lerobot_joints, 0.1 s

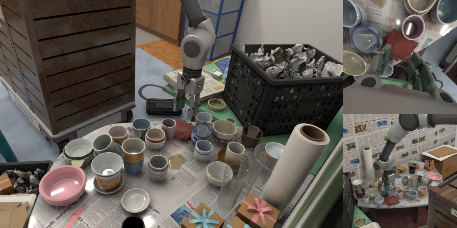R joints -18 88 59 0 33 108, 913 58 101, -1 0 -100, -100 0 1, 52. Camera 1368 -547 630, -53 61 -59, 71 70 9
{"j1.pos": -17.9, "j2.pos": 87.7, "j3.pos": 59.2, "j4.pos": -0.1, "j5.pos": 33.4, "j6.pos": 108.1, "grip.pos": 46}

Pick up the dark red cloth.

{"j1.pos": -17.9, "j2.pos": 93.6, "j3.pos": 52.8, "j4.pos": -0.1, "j5.pos": 33.8, "j6.pos": 108.1, "grip.pos": 46}
